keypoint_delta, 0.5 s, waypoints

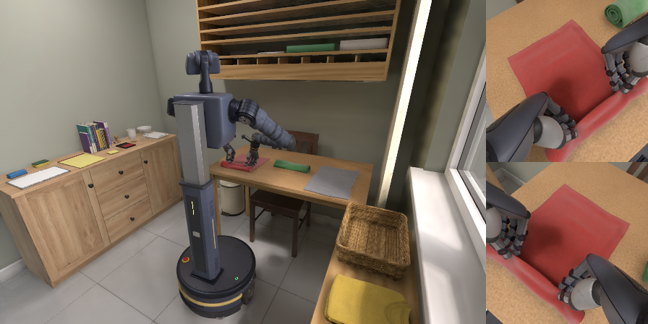R 5 708 1641, -45 81 -37, 27 52 81, 0, tips 16 35 126, 22 51 126, 4 49 126, -13 47 122, -28 49 109. L -117 708 1707, -9 81 -58, -57 -52 -64, 2, tips 18 -34 126, 22 -51 126, 4 -51 127, -13 -47 122, -27 -49 109. Base. Camera 788, -1 39 92, 100 3 0

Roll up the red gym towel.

R499501496503506508503505509t501518494i499492497m500495497r500500500l500501500 L498501498507508510503502505t498482494i498508497m500506498r500500500l500500500 B500500500
